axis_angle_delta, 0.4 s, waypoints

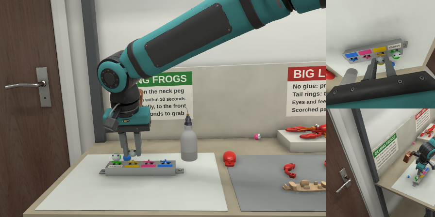R 528 358 863, 26 -10 -96, 32 95 -1, 23. Camera -199 451 1122, 95 -24 -20, -25 -97 -5

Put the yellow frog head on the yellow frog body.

position: 0.0 0.1 -0.9; gripper: 1.7
